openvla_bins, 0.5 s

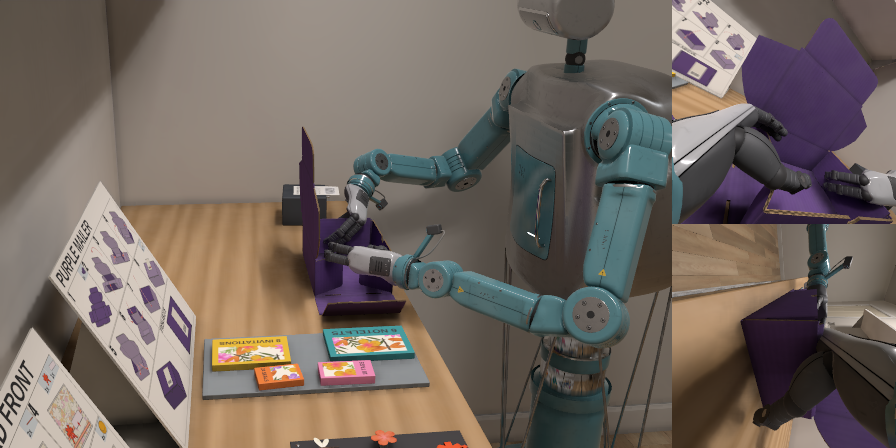R -11 41 1728, -67 74 1, 24 23 -94, 44, tips 17 -6 123, 22 55 125, 3 51 124. L 33 52 1554, -31 -14 94, 94 4 32, 68, tips 19 -6 125, 21 -89 126, 7 -90 125. Base. Camera 627, 2 -95 -32

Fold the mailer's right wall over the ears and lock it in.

128 132 131 136 135 131 110 128 128 128 128 126 127 129 130 128 128 128 128 128 128 128 184 128 128 128 128 128 128 128 128 128 128 128 128
